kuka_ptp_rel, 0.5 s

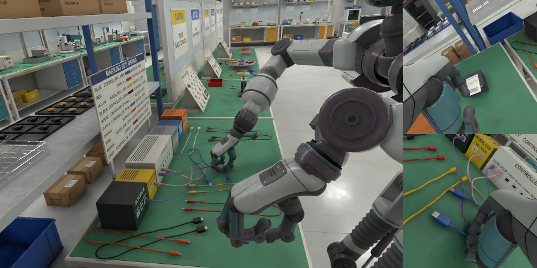R joints 103 63 -123 120 27 -38 69, 580 -242 2, -1 0 -100, 93 38 -1, 0, tips 24 50 131, 28 69 134, 9 55 85. L joints 118 106 -94 136 67 -68 44, 467 493 309, 1 1 -100, -98 -18 -1, 10, tips 24 -37 133, 26 -80 135, 9 -54 93. Torso joints 512. Base. Camera 495 863 675, 14 -90 -40, -99 -14 -5

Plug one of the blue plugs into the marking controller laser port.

R: GRIP(10.6)
R: SET_thumb({thumb_x 0.2, thumb_y -3.3, thumb_z 0.3})
R: SET_index({index_x -0.6, index_y 3.4, index_z 0.5})
R: SET_middle({middle_x 0.0, middle_y -0.2, middle_z 1.2})
L: GRIP(9.2)
